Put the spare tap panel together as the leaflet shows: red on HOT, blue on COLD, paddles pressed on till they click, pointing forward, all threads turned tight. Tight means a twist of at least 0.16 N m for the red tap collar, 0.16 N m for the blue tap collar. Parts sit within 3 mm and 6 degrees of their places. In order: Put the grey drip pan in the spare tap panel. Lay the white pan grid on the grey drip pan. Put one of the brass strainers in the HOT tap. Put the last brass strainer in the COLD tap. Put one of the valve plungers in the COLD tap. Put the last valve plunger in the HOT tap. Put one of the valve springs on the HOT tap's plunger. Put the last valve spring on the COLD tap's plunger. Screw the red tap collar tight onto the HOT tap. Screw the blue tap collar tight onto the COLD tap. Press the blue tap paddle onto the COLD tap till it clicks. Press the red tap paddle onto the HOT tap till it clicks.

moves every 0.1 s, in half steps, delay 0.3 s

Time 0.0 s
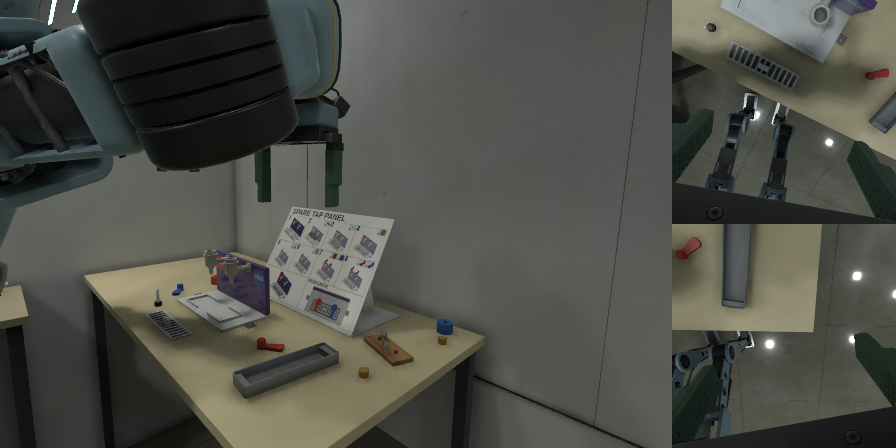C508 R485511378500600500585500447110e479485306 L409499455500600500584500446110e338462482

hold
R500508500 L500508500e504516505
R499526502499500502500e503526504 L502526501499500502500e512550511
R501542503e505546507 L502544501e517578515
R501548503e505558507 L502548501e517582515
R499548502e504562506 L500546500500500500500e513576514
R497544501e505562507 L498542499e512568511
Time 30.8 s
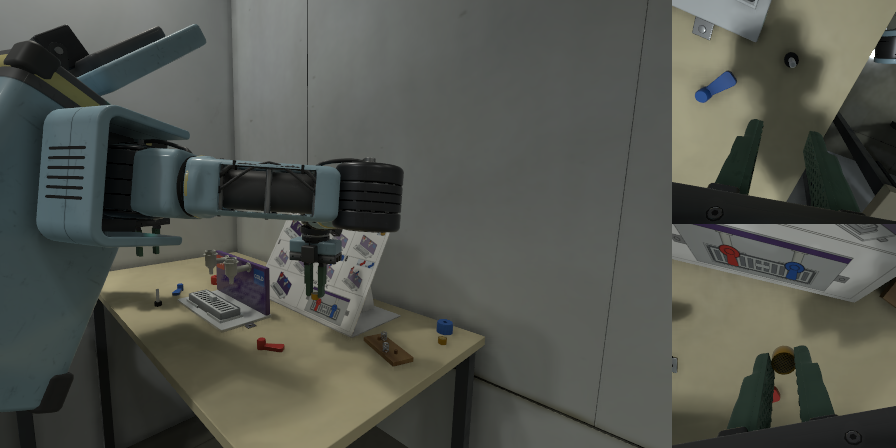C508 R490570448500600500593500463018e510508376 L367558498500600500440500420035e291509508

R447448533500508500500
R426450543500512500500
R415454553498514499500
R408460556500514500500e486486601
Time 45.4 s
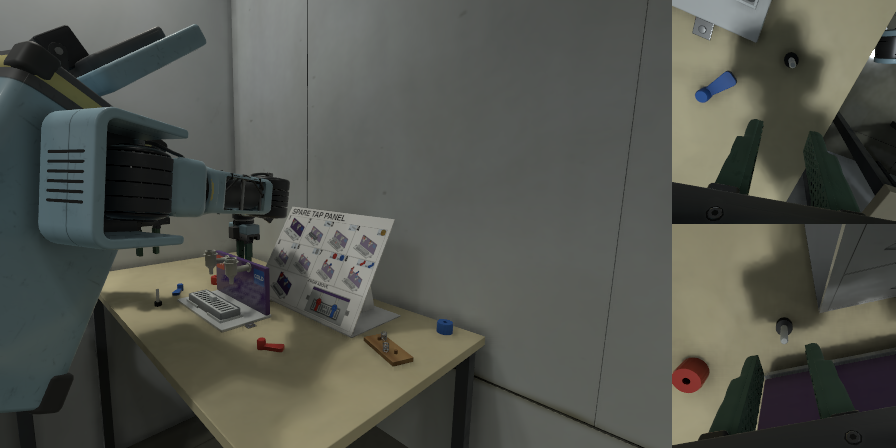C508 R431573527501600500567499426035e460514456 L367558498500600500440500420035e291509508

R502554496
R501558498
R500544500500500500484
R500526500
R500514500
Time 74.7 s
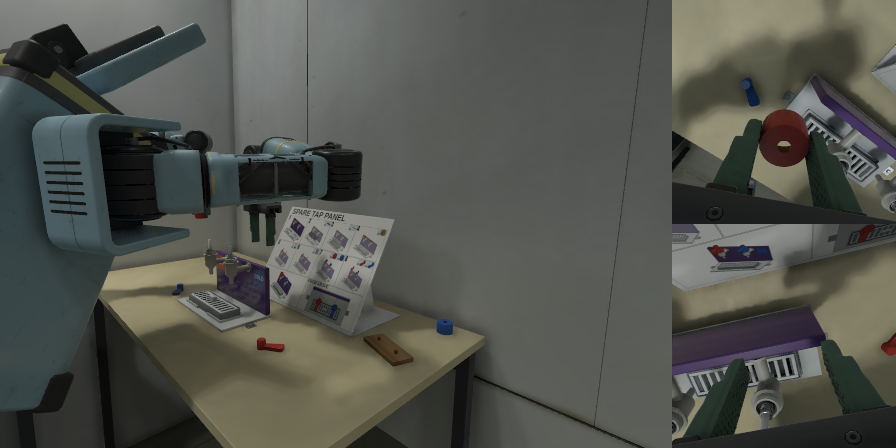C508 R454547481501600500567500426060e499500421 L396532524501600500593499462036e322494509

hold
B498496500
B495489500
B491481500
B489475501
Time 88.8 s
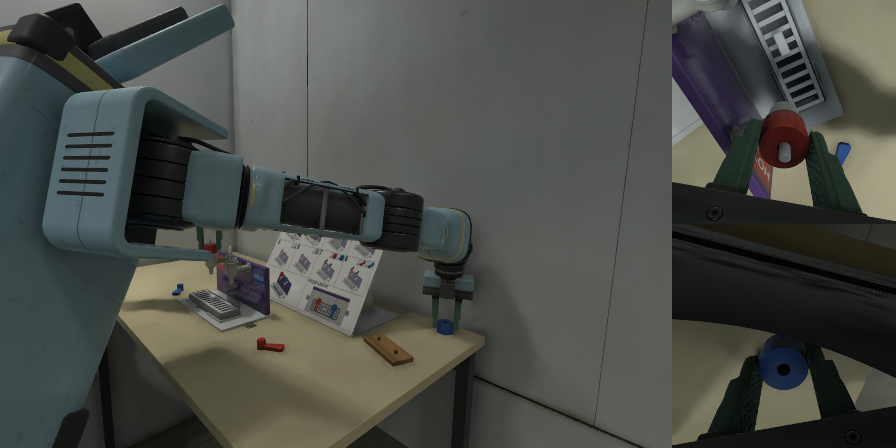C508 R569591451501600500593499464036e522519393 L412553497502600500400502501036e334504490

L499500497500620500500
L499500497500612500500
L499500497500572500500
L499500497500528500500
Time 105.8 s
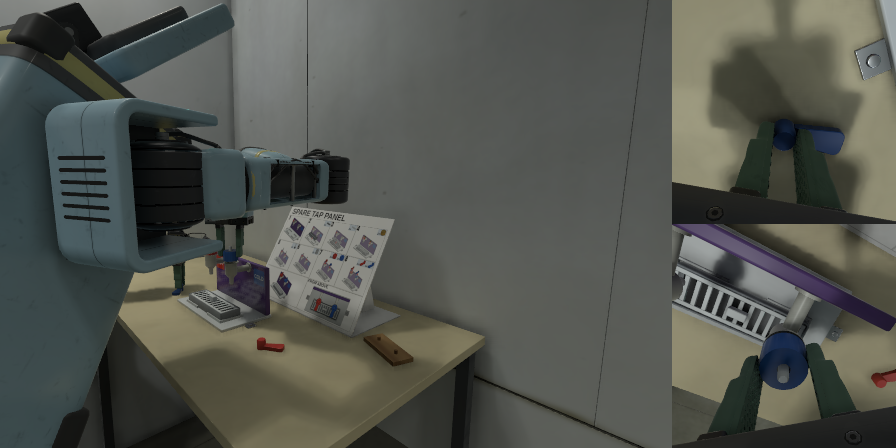C508 R434554476500600500593500463036e494502429 L377590525502600500511500401018e311519487

R499502497500616500500
R499502497500616500500e500498500
R499502497500598500512
R499502497500518500500
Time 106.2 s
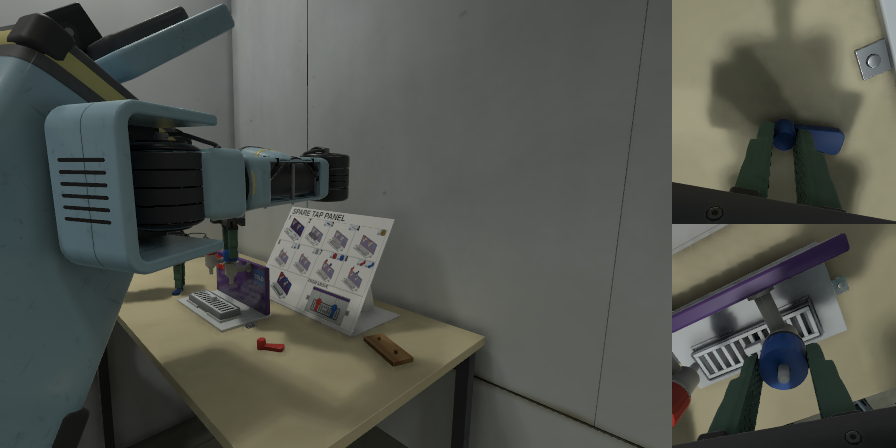C508 R434554476500600500531500405036e494502429 L377590525502600500511500401018e311519487

R500500500500430500500
R501498503500390500500e500498500
R499498502500384500500
R500500500500384500500
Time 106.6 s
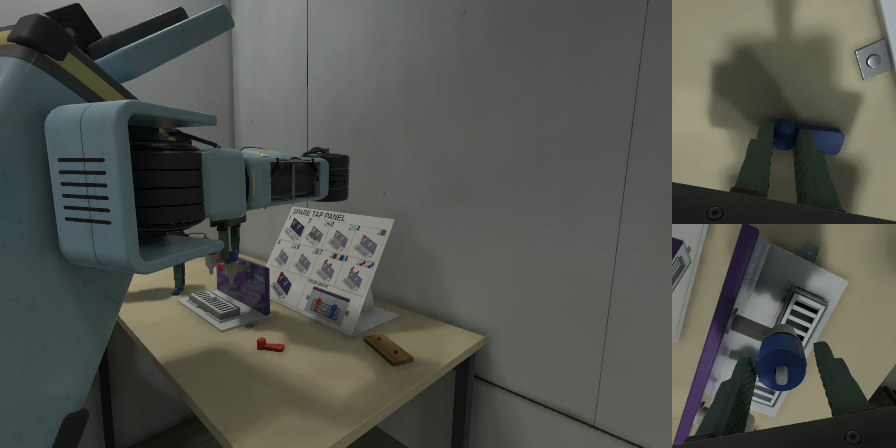C508 R434554476500600500486500401048e494502429 L377590525502600500511500401018e311519487

R500502500500382500500e500500500
R502500501500382500500
R502498501500384500500
R500500500500384500500e500500500
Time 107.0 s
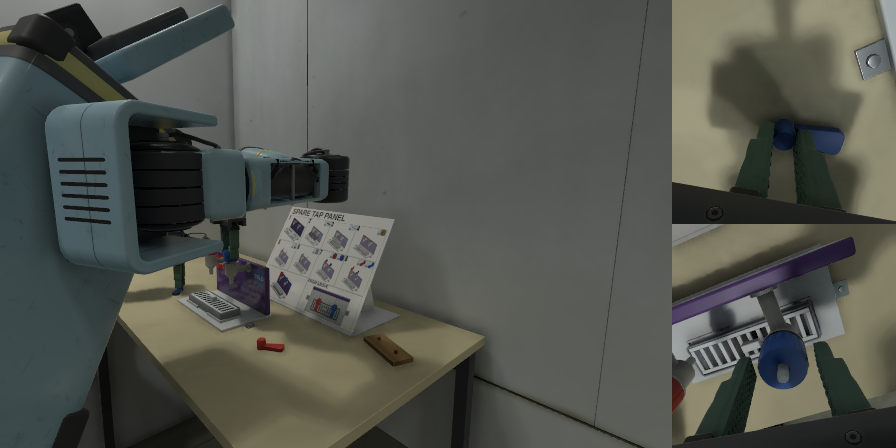C508 R434554476500600500574500432048e494502429 L377590525502600500511500401018e311519487

R499500502500384500500
R499500502501382498500
R500500500501382498500e500500500
R500500500500384500500
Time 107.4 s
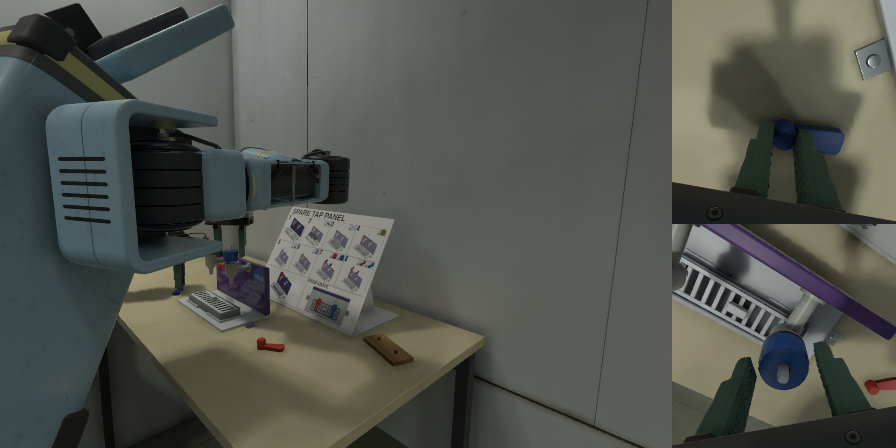C508 R434554476500600500599500514048e494502429 L377590525502600500511500401018e311519487

R500500500500384500500
R500500500500384500500e500498500
R500500500500382500500
R502500501501382498500
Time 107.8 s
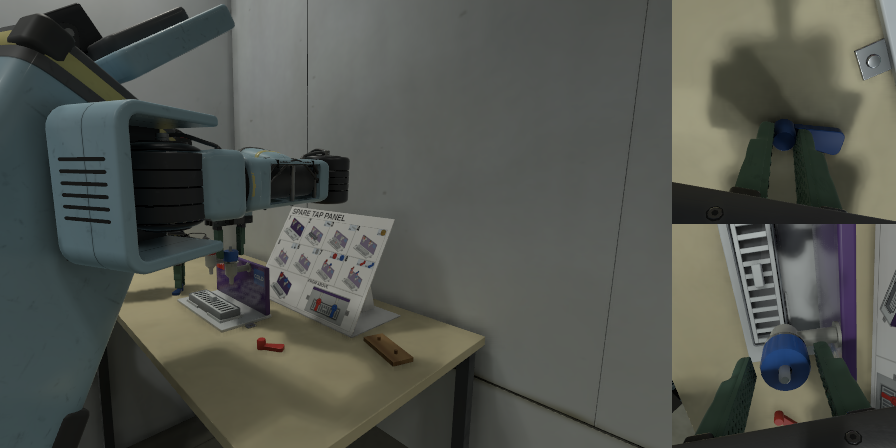C508 R434554476500600500551500586048e494503429 L377590525502600500511500401018e311519487

R502500501501384498500e500500500
R500500500500384500500
R500500500500384500500
R500502500500384500500e500498500
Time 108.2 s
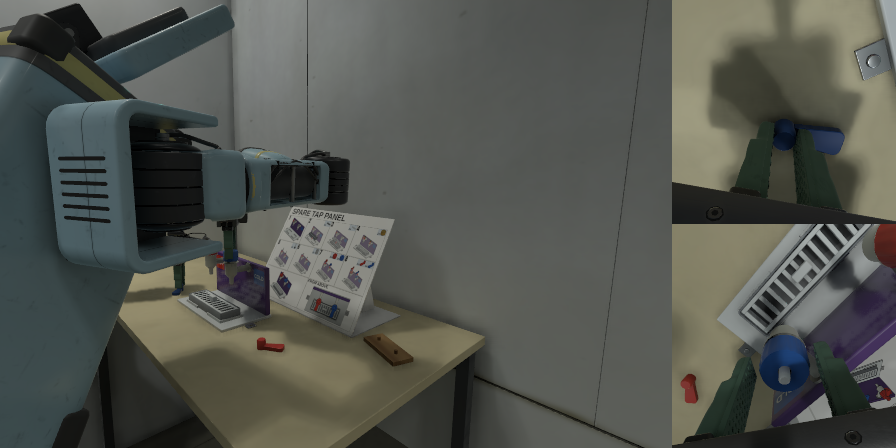C508 R434554476500600500476500597048e494503429 L377590525502600500511500401018e311519487

R500502500500382500500
R500500500500382500500
R500500500500384500500e500498500
R500500500501384498500
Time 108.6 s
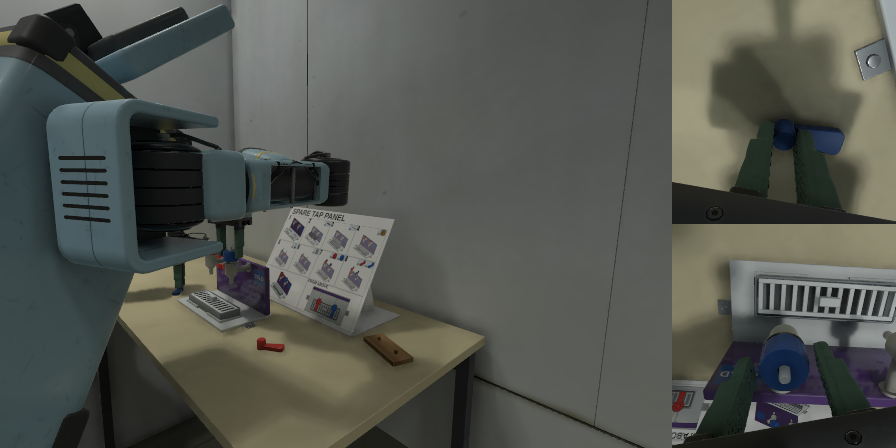C508 R434554476500600500410500543048e494503429 L377590525502600500511500401018e311519487

R500500500501398498476
R500500500500480500500
R500500500499570502500e500496500
R500500500499610502500
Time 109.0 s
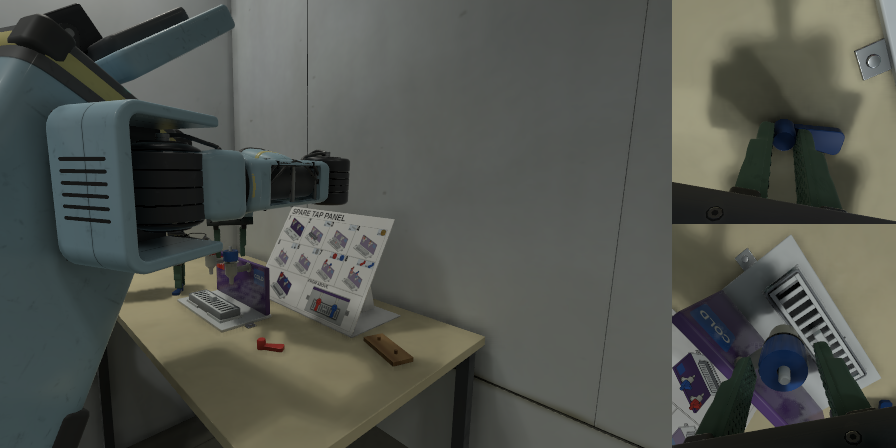C508 R434554476501600500414501448048e493504429 L377590525502600500511500401018e311519487

R500500500500616500500
R500500500500618500500e500498500
R500500500500618500500
R500500500500616500500
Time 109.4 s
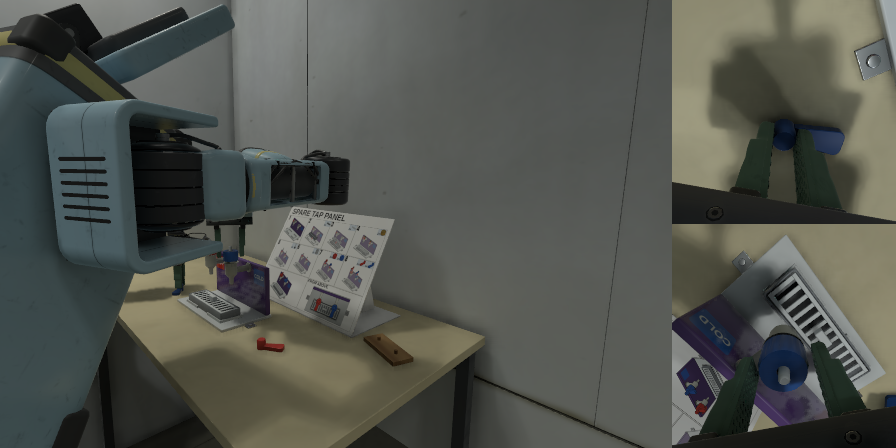C508 R434554476500600500401500483038e494503429 L377590525502600500511500401018e311519487

R500500500500616500500e500498500
R500500500500618500500
R500500500500618500500
R500500500500616500500e500496500
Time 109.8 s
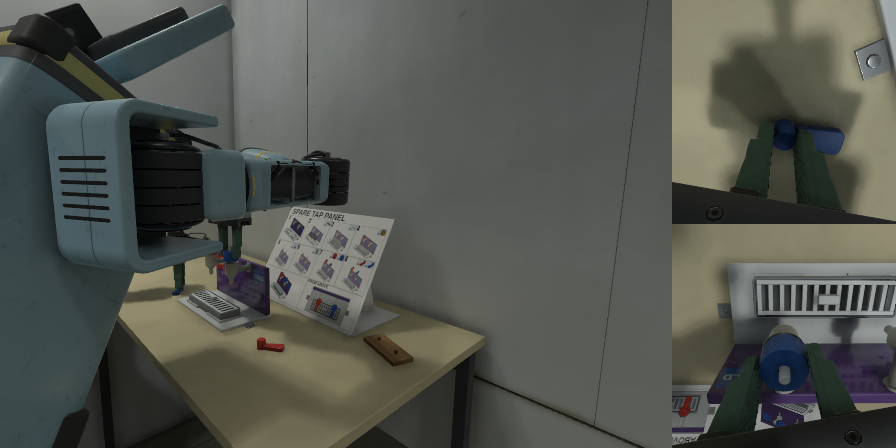C508 R434554476500600500425500566036e494504429 L377590525502600500511500401018e311519487

R500500500500616500500
R500500500500618500500
R501500498500618500500e500498500
R501500498500616500500
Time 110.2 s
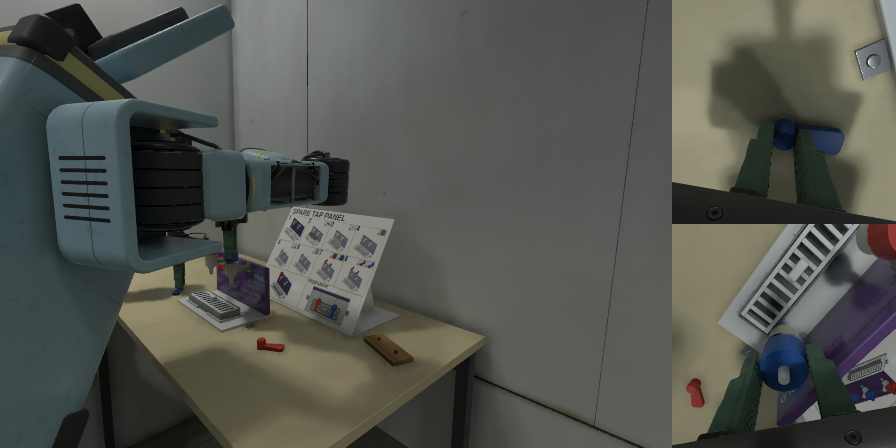C508 R434554476501600500504500600036e493503429 L377590525502600500511500401018e311519487

R501500498500616500500e500496500
R499500497502618501500
R499500497502618501500
R499500497499616502500e500496500
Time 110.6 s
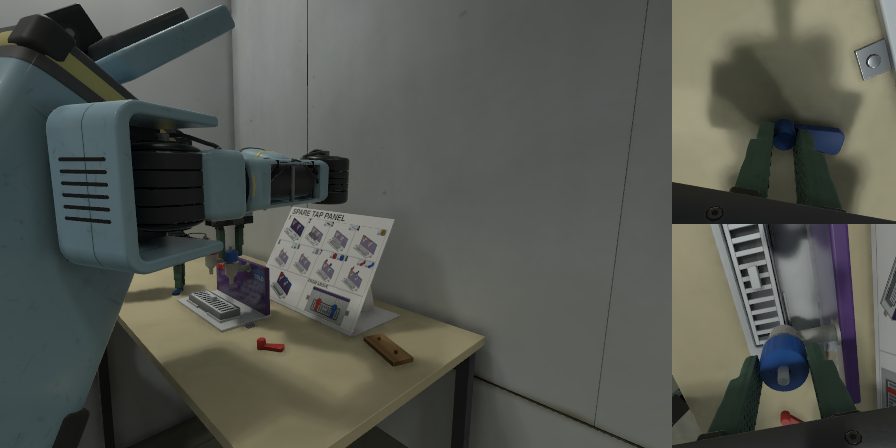C508 R434554476501600500580499560036e493503429 L377590525502600500511500401018e311519487

R499500497499616502500
R499500497500618500500
R499500497499618502500e500498500
R498500499501616503500
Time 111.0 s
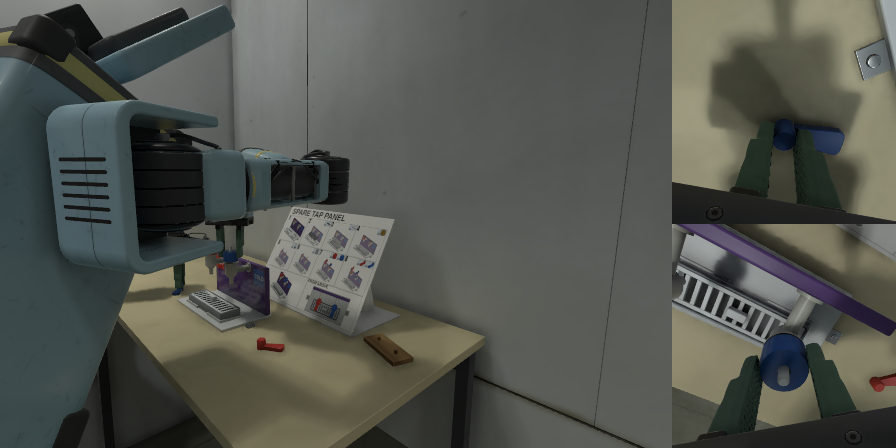C508 R434554476501600500594499465036e493502429 L377590525502600500511500401018e311519487

R498500499502616501500
R498500499502618501500e500498500
R498500499502610501500
R498500499502568501500
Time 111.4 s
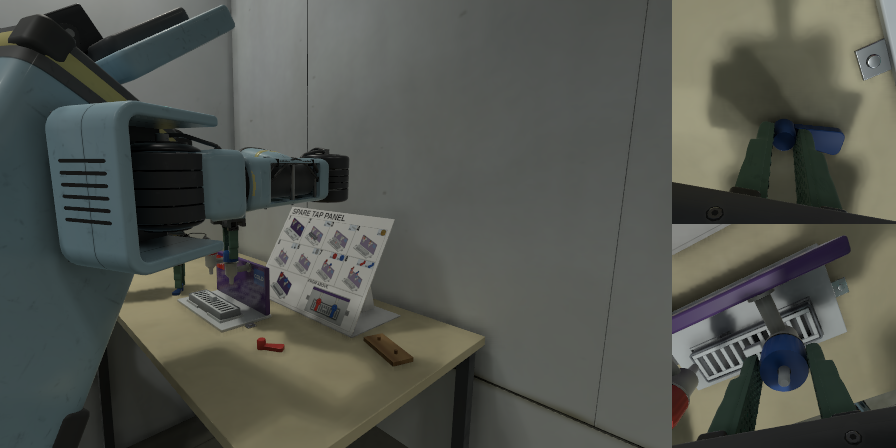C508 R434554476501600500532500405036e493502429 L377590525502600500511500401018e311519487

hold
hold
hold
R498500499502450501511
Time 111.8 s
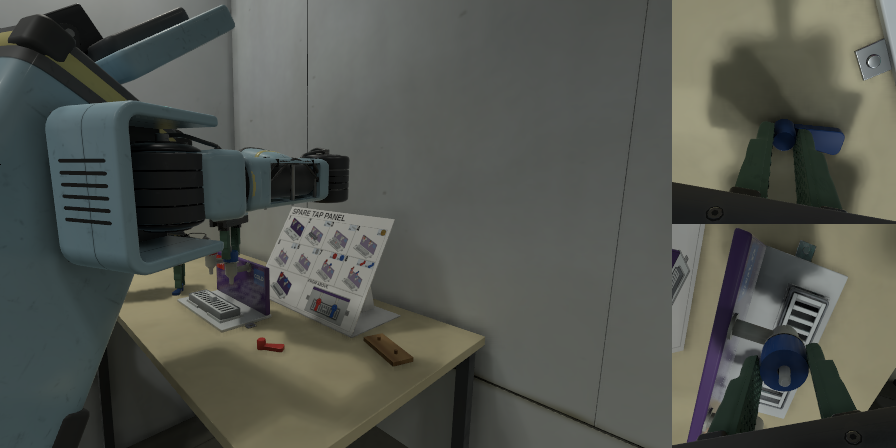C508 R434554476501600500469500405036e493502429 L377590525502600500511500401018e311519487

R498500499502402501500e500498500
R498500499500384500500
R500498500500382500500
R500500500500382500500e500500500
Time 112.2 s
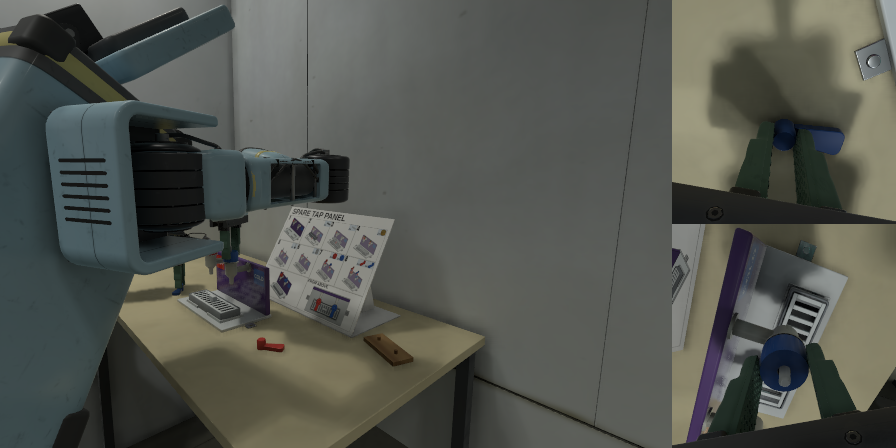C508 R434554476500600500483500401036e494503429 L377590525502600500511500401018e311519487

R500500500502382501500
R499500502500384500500
R500502500500384500500e500498500
R500500500500384500500
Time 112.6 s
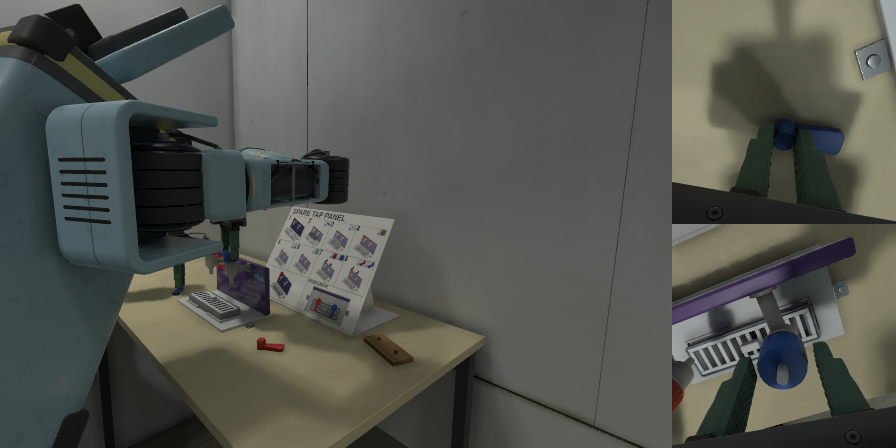C508 R434554476500600500566499425047e493502429 L377590525502600500511500401018e311519487

R502498501500384500500
R499500502500382500500e500500500
R500500500501382498500
R500500500501384498500
